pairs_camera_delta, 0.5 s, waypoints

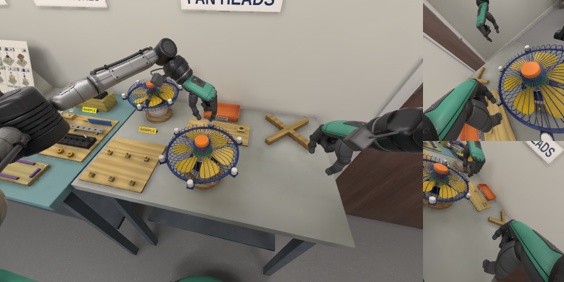R 264 43 426, 1 70 71, -21 -70 69, 32, tips 15 14 124, 15 79 125, 6 44 74, -10 40 66, -21 39 60. L -21 -79 587, 4 70 72, -98 -12 18, 13, tips 15 -27 124, 15 -65 125, 7 -44 74, -10 -40 66, -21 -39 59. Base. Head 13 42. Camera 512, -2 -70 -71

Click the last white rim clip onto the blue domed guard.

R: position x=+0 y=-1 z=+2 rotation rx=-0.2 ry=+0.0 rz=+0.0 grip=+1 thumb thumb_x=+0 thumb_y=+0 thumb_z=+0 index index_x=+0 index_y=+0 index_z=+0 middle middle_x=+0 middle_y=+0 middle_z=-1 ring ring_x=+0 ring_y=+0 ring_z=+0 little little_x=+0 little_y=+0 little_z=+0 | L: position x=-2 y=-1 z=-1 rotation rx=-0.1 ry=-0.3 rz=+0.3 grip=+2 thumb thumb_x=+0 thumb_y=+0 thumb_z=+0 index index_x=+0 index_y=-4 index_z=+2 middle middle_x=+0 middle_y=+0 middle_z=+0 ring ring_x=+0 ring_y=+0 ring_z=+0 little little_x=+0 little_y=+0 little_z=+0 | base forward=+0 left=+0 turn_left=+0.0
